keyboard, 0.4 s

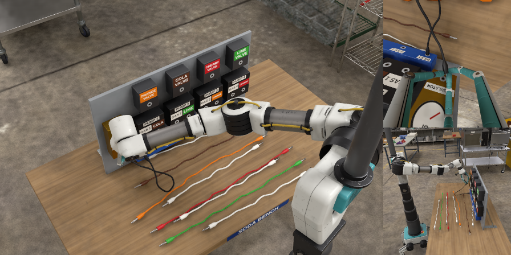R -273 1330 1121, -15 90 40, -95 -2 -32, 12, tips 0 -14 196, 15 0 199, 7 2 194. Base. Camera 1492, -1 73 69, 100 1 0

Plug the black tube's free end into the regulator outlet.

> a1 f1 z51 thumb -1 0 6 index -7 6 3 middle 19 8 -4
